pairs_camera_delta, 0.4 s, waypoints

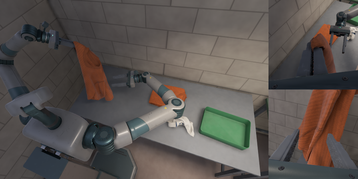R -160 -65 1116, -98 10 18, 2 -82 57, 68. L -362 -284 927, 81 9 58, 32 75 -57, 3. Base. Camera 1342, -10 -57 -81

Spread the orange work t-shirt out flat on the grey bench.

R: position x=-8 y=+1 z=+1 rotation rx=-0.6 ry=-2.8 rz=-3.9 grip=-3 | L: position x=+1 y=+2 z=-2 rotation rx=+1.0 ry=+8.5 rz=+11.6 grip=-3 | base forward=+0 left=+0 turn_left=+0.0
